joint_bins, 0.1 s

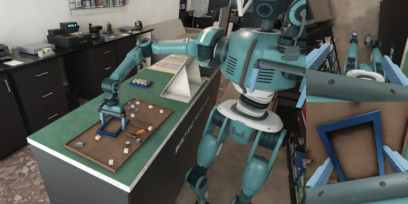R joints 77 68 -99 83 -93 68 -8, 454 -448 868, 0 0 -100, 42 -91 0, 102. L joints 127 45 -93 120 125 -97 77, 320 148 1202, 0 0 -100, 0 -100 0, 110. Torso joints 448. Base. Camera 911 250 1440, -64 -61 -48, -70 72 2

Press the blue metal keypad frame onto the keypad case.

130 131 129 131 128 131 129 209 128 128 128 128 128 128 128 255 128 128 128 128
